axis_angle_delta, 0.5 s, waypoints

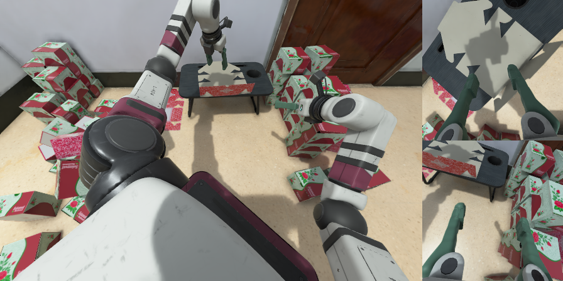R 585 92 305, 53 59 -60, 74 -67 -1, 100. L 576 447 326, 35 7 -93, 21 -98 0, 58. Camera 102 48 654, 40 37 -84, 68 -74 0

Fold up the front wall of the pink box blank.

right position: 0.0 0.0 0.0; rotation: -0.59 -0.32 0.74 0.1
left position: -3.4 -2.0 3.3; rotation: -0.57 0.81 -0.12 0.2; gripper: 10.0
